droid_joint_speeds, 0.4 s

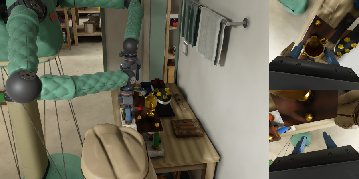R joints 35 73 -61 121 65 -77 41, 562 -432 213, 0 0 -100, 9 -100 0, 59. L joints 86 10 -108 106 81 -74 -148, 588 -178 289, 0 1 -100, 91 41 0, 72. Torso joints 944. Base. Camera 549 -1619 980, 4 88 -46, 100 -4 0

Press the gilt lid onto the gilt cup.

[0.00, 0.00, 0.00, 0.00, 0.00, 0.00, 0.00, 0.47, 0.02, 0.02, 0.07, 0.04, 0.02, -0.07, 0.49, 0.34, 0.000, 0.000, 0.000, 0.000]
